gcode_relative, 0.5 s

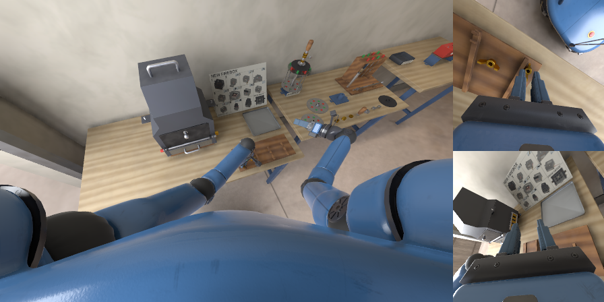R 596 -423 262, 70 63 -34, 33 -71 -63, 36. L 459 -127 52, -1 0 -100, -58 82 1, 16. Base. Camera 95 -4 905, 48 -3 -88, -6 -100 0

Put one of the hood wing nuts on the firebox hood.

T2 G91 G1 X0.2 Y-0.7 Z-16.1 A-0.4 B-0.3 C-0.5 S15.8
